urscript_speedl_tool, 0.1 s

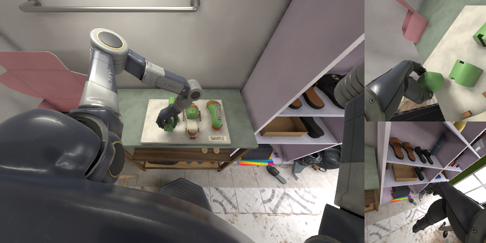R 504 320 -16, 0 100 10, 72 -7 69, 96, tips 15 -12 123, 21 106 124, 4 106 125, -13 107 122, -28 104 102. L -73 549 322, -2 94 -34, 100 0 -6, 42, tips 15 -18 124, 23 -75 125, 7 -75 125, -9 -40 58, -21 -39 53. Base. Head 23 57. Camera 648, 0 84 54, 100 0 0

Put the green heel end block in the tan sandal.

speedl(in_tool([0.000, 0.000, 0.000, 0.00, 0.00, 0.00]), a=5) # right
rq_move(0) # right
set_thumb([0.000, 0.000, 0.000]) # right
set_index([0.000, 0.000, 0.000]) # right
set_middle([0.000, 0.000, 0.000]) # right
set_ring([0.000, 0.000, 0.000]) # right
set_little([0.000, 0.000, 0.000]) # right
speedl(in_tool([0.017, 0.056, -0.020, 0.40, 0.00, 1.21]), a=5) # left
rq_move(183) # left
set_thumb([0.000, 0.000, 0.000]) # left
set_index([0.000, 0.000, 0.000]) # left
set_middle([0.000, 0.000, 0.000]) # left
set_ring([0.000, 0.000, 0.000]) # left
set_little([-0.002, -0.007, -0.010]) # left
set_base([0.000, 0.000, 0.00])
set_head([0.00, 0.00])
